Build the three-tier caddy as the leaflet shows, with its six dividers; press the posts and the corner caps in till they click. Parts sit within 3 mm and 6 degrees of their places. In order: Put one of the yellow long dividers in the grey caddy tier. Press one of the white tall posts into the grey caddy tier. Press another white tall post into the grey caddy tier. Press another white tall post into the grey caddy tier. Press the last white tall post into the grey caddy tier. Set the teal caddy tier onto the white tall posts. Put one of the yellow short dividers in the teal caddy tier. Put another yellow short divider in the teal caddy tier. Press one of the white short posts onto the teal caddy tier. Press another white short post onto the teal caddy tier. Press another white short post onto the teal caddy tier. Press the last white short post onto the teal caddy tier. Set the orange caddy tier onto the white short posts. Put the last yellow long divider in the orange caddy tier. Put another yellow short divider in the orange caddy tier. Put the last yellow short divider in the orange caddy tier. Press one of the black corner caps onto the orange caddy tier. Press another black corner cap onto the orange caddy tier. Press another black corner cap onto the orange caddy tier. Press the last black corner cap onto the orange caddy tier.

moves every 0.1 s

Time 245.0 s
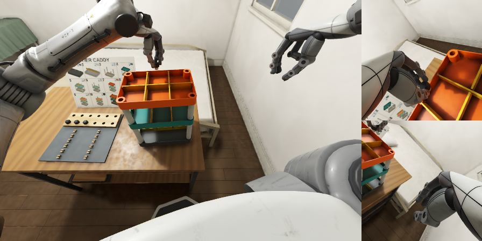C552 R573551335499600500472499596019t516533634i526568635m506568636r490543571e645518255 L478564375499600497459497409015t516464633i527432635m506433635r489453560e400549310 E483552

L557500504501498500500t503464483
L556500504501497500500t503464484
L549501503t503464484i495523491
L539501503501498499500t503464483
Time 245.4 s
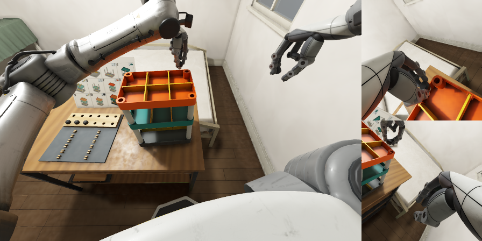C552 R573551335499600500472499596019t516533634i526568635m506568636r490543571e645518255 L501565377498600497462496408016t516465634i527432635m506434635r489453560e418546317 E483552

L521502501t503464483
L506500499t503464483
Lt503464483
Lt502464483
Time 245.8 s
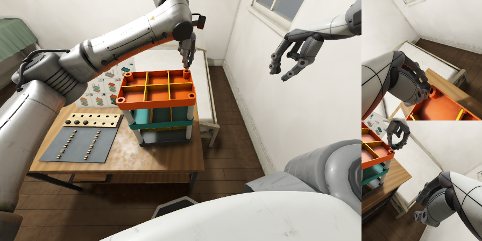C552 R573551335499600500472499596019t516533634i526568635m506568636r490543571e645518255 L507566378499600497463497407016t516465634i526432635m506434635r489453560e423546317 E483552

Lt502464483
Lt502464483
L500500498502500500500t502464483
L499502497505501500500t502464483
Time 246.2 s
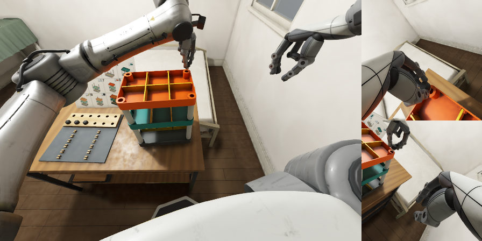C552 R573551335499600500472499596019t516533634i526568635m506568636r490543571e644518255 L507566378499600498463498407016t516465634i526432635m506434635r489453560e422546317 E483552

L498504496505501499500t502464483
L498505497t502464483
L499506498t502464483
L500509498t502464483
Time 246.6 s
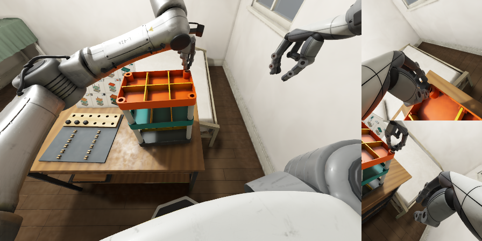C552 R573551335499600500472499596019t516533634i526568635m506568636r490543571e645518255 L507568378500600503462502408016t516465634i526432635m506434635r489453560e421549317 E483552

L500508498t502464483m500517492
L499504498t502464483
Lt502464483
Lt502464483
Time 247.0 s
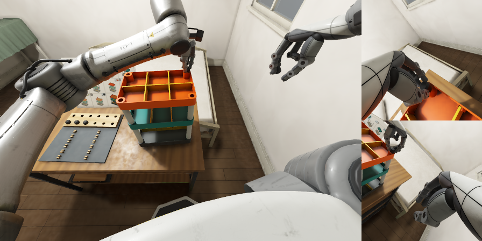C552 R573551335499600500472499596019t516533634i526568635m506568636r490543571e645518255 L507571377500600502462502408016t516465634i526432635m506434635r489453560e420551317 E483552

L500499499t501464483
L500502499t501464483
L499506499t501464483
L499509498t501464483
L499513499t501464483
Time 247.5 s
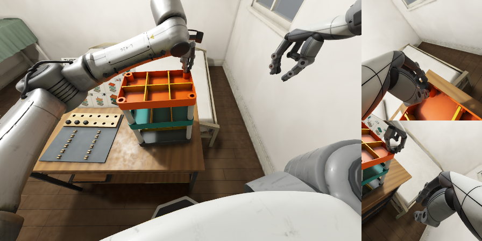C552 R573551335499600501472499596019t516533634i526568635m506568636r490543571e645518255 L507572378500600503462503408016t516465634i526432635m506434635r489453560e420552317 E483552

L500513499t501464483
L500513499t504463482i497520492m500518491
L500509499t504463482
L500503499t504463482
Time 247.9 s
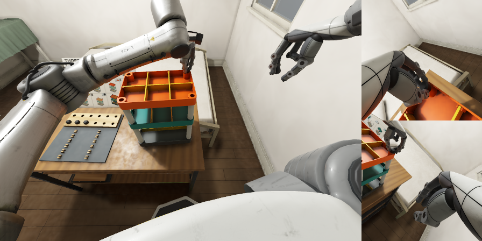C552 R573551335499600501472499596019t516533634i526568635m506568636r490543571e645518256 L507572378500600504462503408016t516465633i526432635m507433635r489453560e421552318 E483552

L500500499t504463482
Lt504463483
Lt505463483
Lt505463483
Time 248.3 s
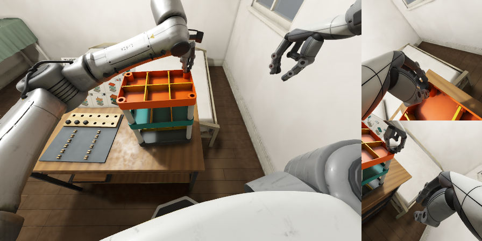C552 R573551335499600500472499596019t516533634i526568635m506568636r490543571e645518255 L507571378500600503462502408016t516465633i526432635m507433635r489453560e421552317 E483552

Lt505463483
Lt502480493i498510497m499510496
Lt500499500i500501500m500501500
Lt500501500i500499500m500499500
hold
Lt500500499i500499500m500499500
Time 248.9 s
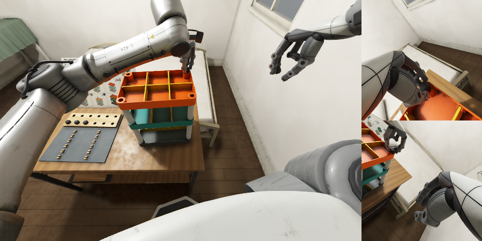C552 R573551335499600500472499596019t516533634i526568635m506568636r490543571e645518255 L507572378500600503462502408020t516468634i527431635m507432635r489453560e420552317 E483552

Li500499500m500498500
Lt499504500i500495500m500495500
Lt499509500i499492500m501490500r500502505
Lt498512501i499490500m500488500r500503507
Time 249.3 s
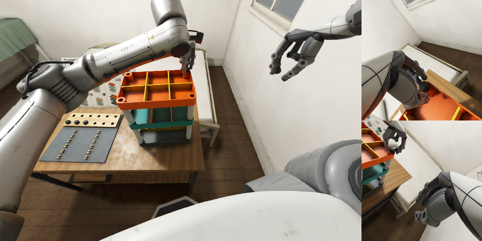C552 R573551335499600500472499596019t516533634i526568635m506568636r490543571e645518255 L507572377500600502462502408033t515474634i526424635m507424635r489455563e420552317 E483552

Lt499508500m500492500r500503507
Li500497500m500497500r500501506
hold
hold
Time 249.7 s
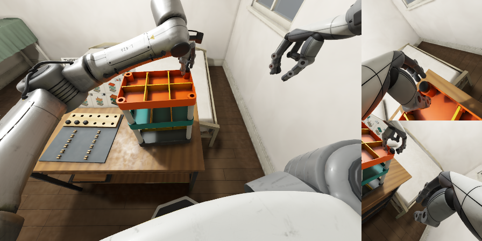C552 R573551335499600501472499596019t516533634i526568635m506568636r490543571e645518255 L507572377500600502462502408044t514479633i526419635m507419635r489456570e420552317 E483552

Lt500500501r500500501
L499491498
L499476498
L488471498
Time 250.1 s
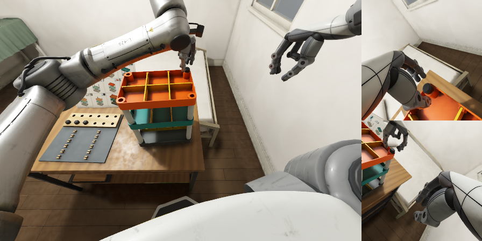C552 R573551335499600500472499596019t516533634i526568635m506568636r490543571e645518255 L506566377500600503462502408044t514479634i526419635m507419635r489457571e421549317 E483552

L468480496500499500500e477489495
L450493494e461501489
L442500494e457506486
L442504494499499500500e457507483
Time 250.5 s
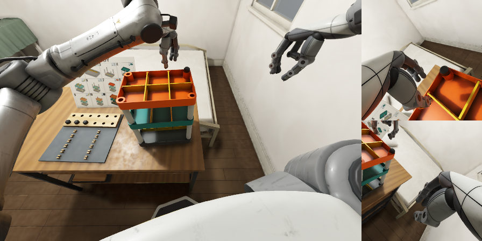C552 R573551335499600501472499596019t516533634i526568635m506568636r490543571e645519255 L487564376500600503463503407044t514479634i526419635m507419635r489457571e407548313 E483552

L443505494e459509481
L444505494e459510478
L444504494499499500500
L442505494
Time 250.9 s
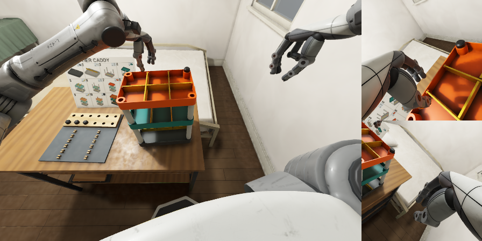C552 R573551335499600501472499596019t516533634i526568635m506568636r490543571e645519255 L464566374500600502464502407044t514479634i526419635m507419635r489457571e389552304 E483552

L442504494
L443505494499499501500
L443504494
L443504494500499500500
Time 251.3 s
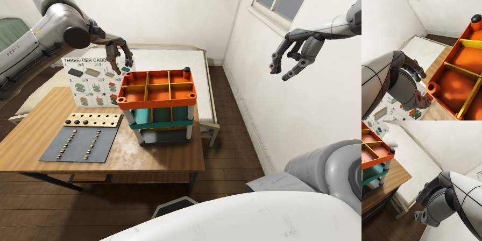C552 R573551335499600500472499596019t516533634i526568635m506568636r490543571e645519255 L440568372500600502465501406044t514479634i526419635m507419635r489457571e375554293 E483552

L443504494500499500500
L443505494499498500500
L443505494
L444504494
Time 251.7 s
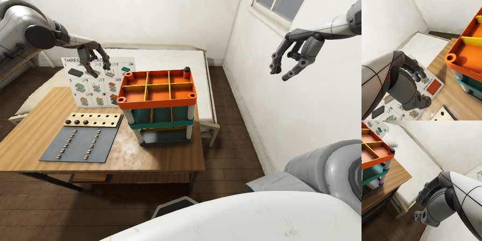C552 R573551335499600500472499596019t516533634i526568635m506568636r490543571e645519255 L417570370500600501467501406044t514479634i526419635m507419635r489457571e365556280 E483552

L443505494500499501500
L443505494
L443505494500499500500
L444504494
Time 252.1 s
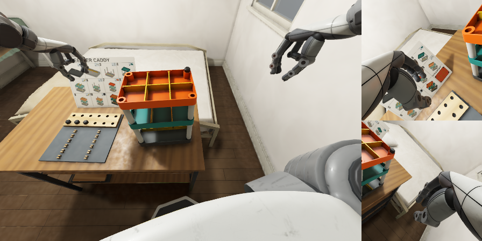C552 R573551335499600501472499596019t516533634i526568635m506568636r490543571e645519255 L394573368500600501468501405044t514479634i526419635m507419635r489457571e358556269 E483552

L444504494500498500500
L445507494
L446513494
L451522495e495504489
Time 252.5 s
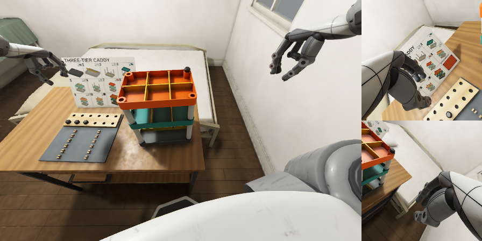C552 R573551335499600501472499596019t516533634i526568635m506568636r490543571e645519255 L371577366500600501469501405044t514479634i526419635m507419635r489457571e354556262 E483552

L461535496499499500500e497511489
L475545497e499518492
L488553498e501525492
L496555498e502526493
